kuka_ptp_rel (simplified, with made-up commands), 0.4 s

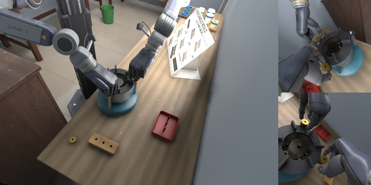R joints 40 104 -108 106 78 -36 33, 480 -72 168, 0 -1 -100, 74 67 -1, 19, tips 15 23 124, 15 70 125, 7 44 70, -10 39 62, -22 39 57. L joints 45 89 -96 97 108 -52 -34, 460 78 169, 0 0 -100, -21 98 0, 19, tips 16 -23 124, 15 -71 126, 6 -43 73, -10 -41 64, -22 -40 57. Torso joints 589. Base. Camera 847 -221 649, -48 41 -77, 55 83 10

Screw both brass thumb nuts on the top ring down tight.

R: PTP_REL {A1 2.29, A2 -11.07, A3 9.12, A4 -9.64, A5 24.37, A6 -10.67, A7 -51.69}
R: GRIP(19.2)
R: SET_middle({middle_x -0.6, middle_y -0.3, middle_z 2.5})
R: SET_ring({ring_x -0.2, ring_y 0.5, ring_z 1.3})
R: SET_little({little_x -0.4, little_y 0.4, little_z 0.9})
L: PTP_REL {A1 -0.14, A2 11.05, A3 -8.74, A4 10.38, A5 -20.38, A6 14.52, A7 46.58}
L: GRIP(19.0)
L: SET_ring({ring_x 0.0, ring_y 1.1, ring_z 1.1})
L: SET_little({little_x 0.1, little_y 1.1, little_z 1.0})
